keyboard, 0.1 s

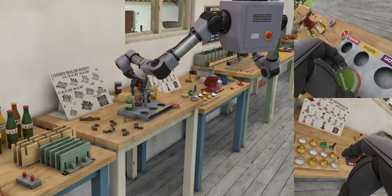R 622 392 2464, -3 100 6, -44 -6 90, 96, tips 15 -12 123, 26 105 124, 5 106 125, -16 106 122, -40 102 103. L -50 560 2070, 0 100 1, -75 0 -66, 50, tips 16 -13 125, 23 -77 125, 5 -78 125, -12 -43 56, -28 -40 51. Base. Camera 709, 0 28 96, 100 -2 0

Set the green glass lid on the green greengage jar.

L> a13 f3 w4 x15
